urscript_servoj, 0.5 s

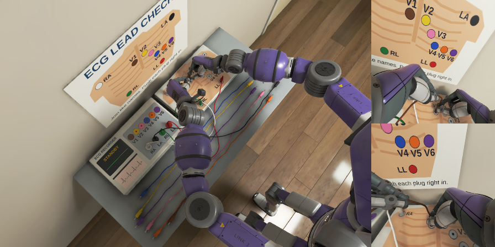R joints 93 31 -85 53 78 -25 50, 722 -145 71, 15 57 -81, 97 -24 2, 0, tips 17 37 125, 16 53 126, 6 45 63, -10 42 56. L joints 93 12 -80 61 39 -29 101, 706 -92 149, 21 -76 -62, -97 -26 0, 0, tips 15 -39 125, 17 -51 126, 6 -45 62, -10 -43 55. Torso joints 452. Base. Camera 401 243 1054, 20 -21 -96, -75 -66 -1
servoj([1.6167, 0.5343, -1.4760, 0.9334, 1.3696, -0.4297, 0.8691]) # right
rq_move(255) # right
set_thumb([0.017, 0.037, 0.125]) # right
set_index([0.016, 0.053, 0.126]) # right
set_middle([0.006, 0.045, 0.063]) # right
set_ring([-0.010, 0.042, 0.056]) # right
servoj([1.6236, 0.2152, -1.3944, 1.0641, 0.6795, -0.5070, 1.7586]) # left
rq_move(255) # left
set_thumb([0.015, -0.039, 0.125]) # left
set_index([0.017, -0.051, 0.126]) # left
set_middle([0.006, -0.045, 0.062]) # left
set_ring([-0.010, -0.043, 0.055]) # left
set_torso([0.452])
set_base([0.000, 0.000, 0.0000])

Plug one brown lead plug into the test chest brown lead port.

servoj([1.6298, 0.5442, -1.4780, 0.9570, 1.3455, -0.4602, 0.8977]) # right
set_thumb([0.015, 0.034, 0.124]) # right
set_index([0.015, 0.061, 0.125]) # right
set_middle([0.006, 0.043, 0.071]) # right
set_ring([-0.010, 0.042, 0.064]) # right
servoj([1.6255, 0.2184, -1.3926, 1.0717, 0.6776, -0.5119, 1.7611]) # left
set_thumb([0.015, -0.034, 0.124]) # left
set_index([0.015, -0.061, 0.125]) # left
set_middle([0.006, -0.043, 0.070]) # left
set_ring([-0.010, -0.042, 0.064]) # left
set_base([0.000, 0.000, 0.0003])
